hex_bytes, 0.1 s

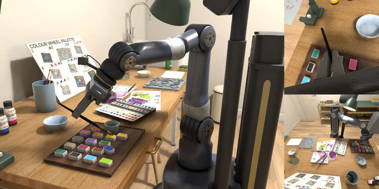R -200 294 702, -65 75 -12, -19 0 98, 7. Base. Camera 402, 0 32 95, 100 1 0

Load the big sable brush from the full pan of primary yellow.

8007E6803800800800FFF800800800
